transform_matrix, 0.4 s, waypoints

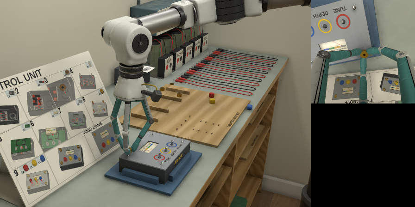R 505 274 76, 0 0 -100, 68 73 0, 12, tips 0 -10 199, 12 8 199, -11 7 199. Base. Camera 45 1179 616, 37 -85 -37, -91 -41 5
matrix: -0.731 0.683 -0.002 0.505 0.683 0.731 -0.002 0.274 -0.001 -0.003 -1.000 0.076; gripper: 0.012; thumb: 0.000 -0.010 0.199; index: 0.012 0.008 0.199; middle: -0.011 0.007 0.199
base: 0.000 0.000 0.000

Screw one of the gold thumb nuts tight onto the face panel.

matrix: -0.731 0.683 -0.003 0.507 0.683 0.731 -0.005 0.274 -0.001 -0.005 -1.000 0.074; gripper: 0.000; thumb: 0.001 -0.003 0.197; index: -0.002 -0.001 0.193; middle: 0.002 0.001 0.194
